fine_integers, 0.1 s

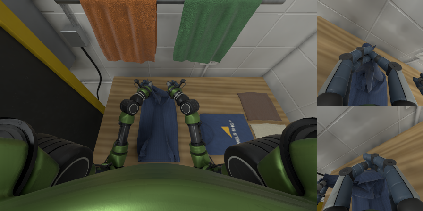R 556 -93 1002, 90 0 -44, -18 -90 -38, 0, tips 0 3 139, 12 -8 142, -12 -1 143. L 556 83 1000, 90 0 -44, 18 -91 38, 0, tips 0 5 145, 12 -4 146, -12 -6 145. Base. Head 0 62. Camera 96 0 1550, 47 0 -88, 0 -100 0
55635,-9328,100153,-24202,5393,-15162,0,0,327,13861,1152,-760,14248,-1151,-67,14276,55600,8326,99952,24299,5293,15149,0,0,499,14529,1151,-425,14624,-1151,-589,14521,0,0,0,10,10806

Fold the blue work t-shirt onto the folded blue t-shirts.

54743,-9324,101031,-23942,5330,-15499,0,0,-659,14162,1152,439,14844,-1151,1115,14783,54730,8371,100922,24028,5231,15492,0,0,-2694,12261,1152,2141,13145,-1152,1657,13235,8,-2,0,14,10806
